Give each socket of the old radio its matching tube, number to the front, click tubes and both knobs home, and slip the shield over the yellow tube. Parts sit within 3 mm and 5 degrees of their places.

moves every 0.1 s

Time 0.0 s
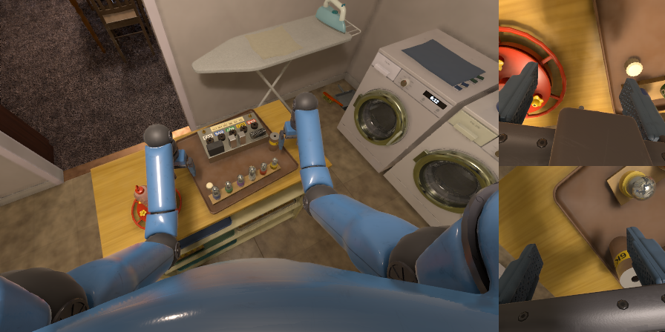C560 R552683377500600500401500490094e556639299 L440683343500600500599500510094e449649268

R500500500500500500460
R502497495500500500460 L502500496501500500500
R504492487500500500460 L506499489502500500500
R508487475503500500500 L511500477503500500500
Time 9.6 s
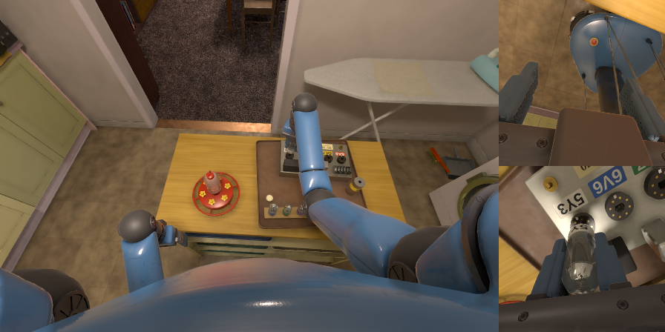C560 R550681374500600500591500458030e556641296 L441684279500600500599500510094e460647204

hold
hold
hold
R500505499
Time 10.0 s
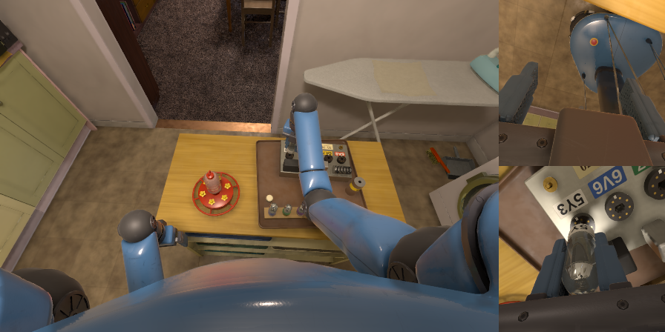C560 R550681374500600500591500458030e556641296 L441684279500600500599500510094e460647204

R500509498
R500509499
R500508500
R500509500
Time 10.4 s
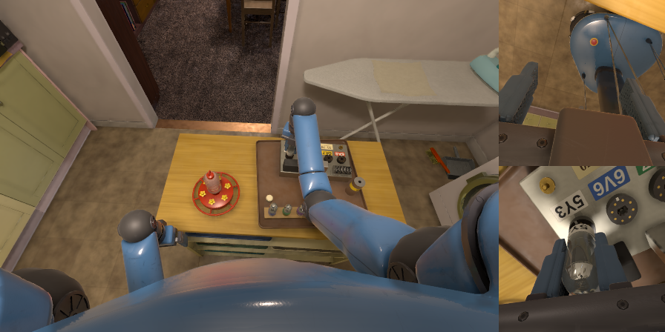C560 R550685374500600500591500458030e556641295 L441684279500600500599500510094e460647205

R500509499
R501509500
R500508501
R500510500
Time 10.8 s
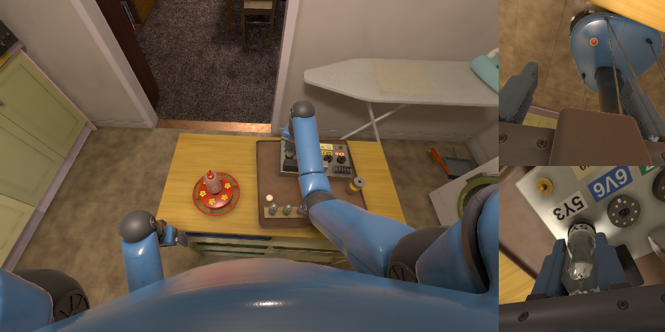C560 R551688374500600501591500458030e556641296 L442684279500600500599500510094e461647205

R500514500
hold
hold
hold
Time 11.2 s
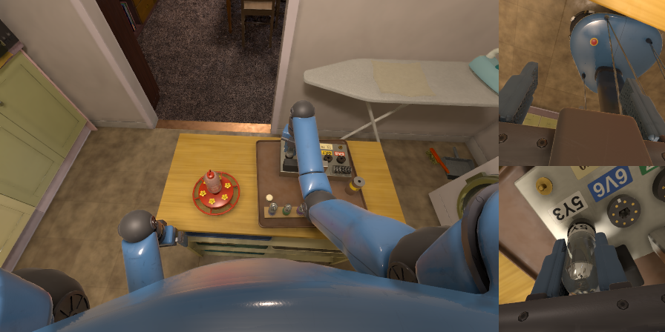C560 R551688375500600500591500458030e556641296 L442684280500600500599500510094e461647206

R500509500
R500505500
R500502500
R500499500
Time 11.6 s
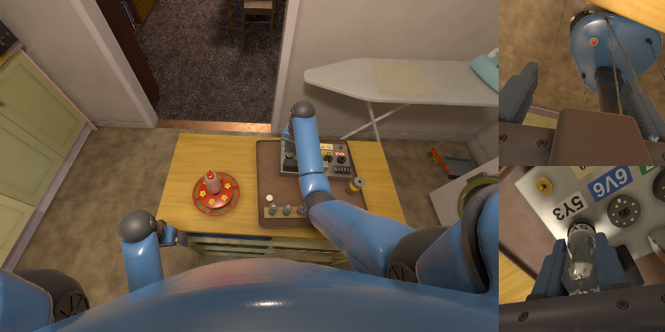C560 R550688373500600500591500458030e556641295 L441684279500600500599500510094e460647204

R500498501
hold
hold
R500498501499500500510
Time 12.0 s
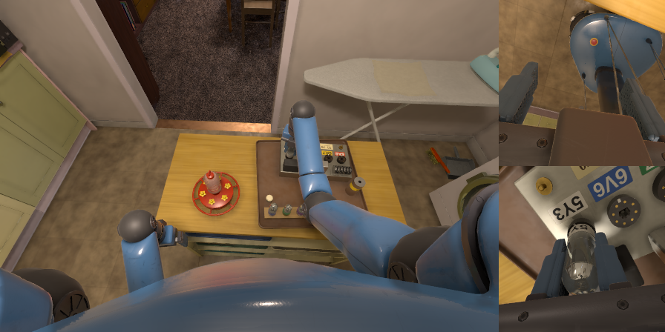C560 R550688374500600500591500458030e556642295 L441684279500600500599500510094e460647205

hold
R500498500
hold
hold
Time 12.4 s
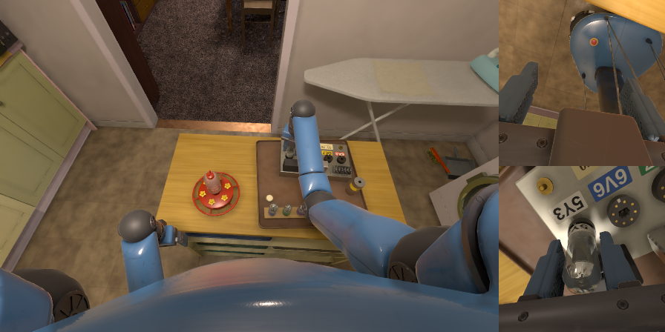C560 R550687374500600500591500458040e556641295 L441684279500600500599500510094e460647204

hold
R500496499
R500489500
R500478500502500500500
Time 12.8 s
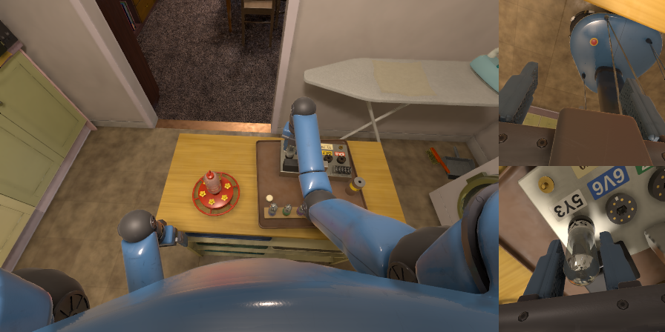C560 R550683374500600500591500458040e556641295 L441684279500600500599500510094e460647204

R500465498503500500500
R502464495505503501500
R504474492508508501500
R509487485508519502500
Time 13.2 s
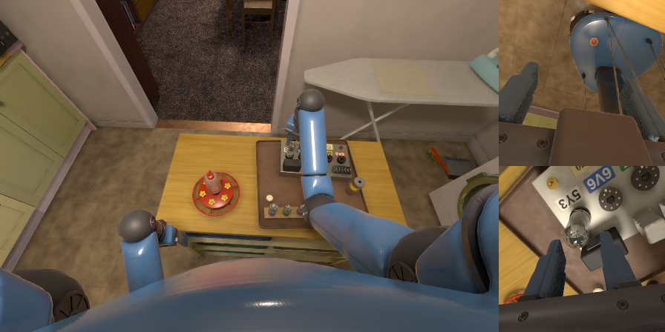C560 R552670371499599510586506450040e556642293 L442684279500600500599500510094e460647204

R516495478507532504500
R521500473505541505500
R523501470504547507500
R524500469504550508500
